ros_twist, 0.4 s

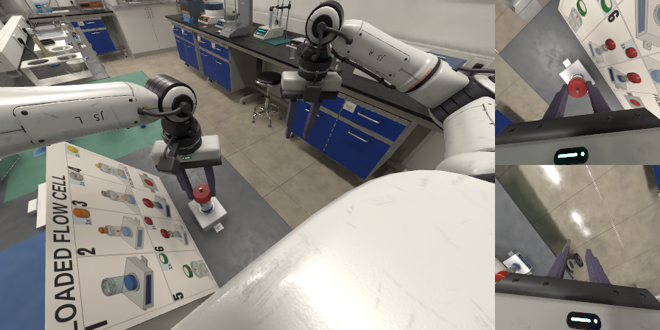R 390 -419 982, 0 0 -100, -63 -78 0, 41. L 420 -109 912, 0 0 -100, 47 89 0, 46. Base. Camera 134 -47 1308, 54 -40 -74, -60 -80 0

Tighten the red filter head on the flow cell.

right_twist: {linear: {x: 0.000, y: 0.000, z: 0.000}, angular: {x: 0.00, y: 0.00, z: 0.00}}
right_gripper: {position: 0.041}
left_twist: {linear: {x: 0.000, y: 0.000, z: -0.001}, angular: {x: 0.00, y: 0.00, z: -2.03}}
left_gripper: {position: 0.037}
cmd_vel: {linear: {x: 0.000, y: 0.000}, angular: {z: 0.000}}
